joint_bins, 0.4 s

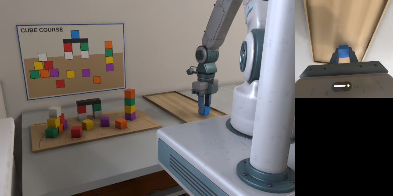R joints 36 44 19 115 -31 26 -8, 485 -166 32, 0 -1 -100, 25 -97 1, 29. Torso joints 537. Base. Camera -318 469 382, 87 -41 -29, -43 -90 -1

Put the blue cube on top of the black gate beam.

145 97 150 129 148 159 110 1 128 128 128 128
